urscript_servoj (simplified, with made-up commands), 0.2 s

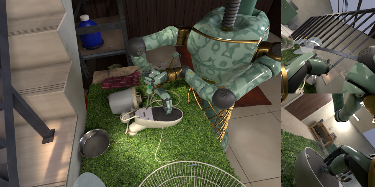R joints 104 18 -13 132 -71 83 -36, 286 -112 101, 37 35 -86, 37 79 48, 6, tips 12 31 104, 18 50 105, 4 50 105. L joints 67 -18 76 100 152 -87 -172, 320 -228 299, 32 -94 13, -95 -32 2, 0, tips 30 -57 88, 15 -31 53, 5 -31 50. Torso joints 472. Camera 730 144 740, -52 -48 -71, -60 79 -10
right: servoj([1.8080, 0.3111, -0.2204, 2.3087, -1.2403, 1.4455, -0.6346])
right: rq_move(235)
right: set_thumb([0.012, 0.031, 0.104])
right: set_index([0.018, 0.050, 0.105])
right: set_middle([0.004, 0.050, 0.105])
left: servoj([1.1635, -0.3063, 1.3303, 1.7392, 2.6508, -1.5130, -3.0034])
left: rq_move(255)
left: set_thumb([0.030, -0.057, 0.088])
left: set_index([0.015, -0.031, 0.053])
left: set_middle([0.005, -0.031, 0.050])
set_torso([0.472])

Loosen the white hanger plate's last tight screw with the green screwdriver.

right: servoj([1.7830, 0.3122, -0.2100, 2.2810, -1.2339, 1.4393, -0.6303])
right: rq_move(157)
right: set_thumb([0.013, 0.006, 0.106])
right: set_index([0.018, 0.049, 0.105])
left: servoj([1.1112, -0.3812, 1.3408, 1.6607, 2.6398, -1.6233, -3.0122])
left: set_thumb([0.028, -0.061, 0.085])
left: set_index([0.016, -0.034, 0.049])
left: set_middle([0.005, -0.034, 0.047])
